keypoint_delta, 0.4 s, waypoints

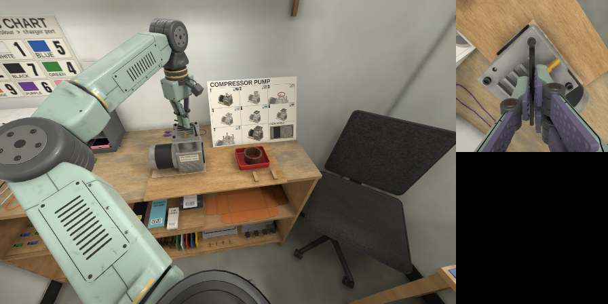R -146 323 510, 0 100 0, -53 0 -85, 4. Base. Head -11 42. Camera 552, 0 67 74, 100 0 0

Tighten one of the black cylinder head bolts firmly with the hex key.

R496499464481501498520501502
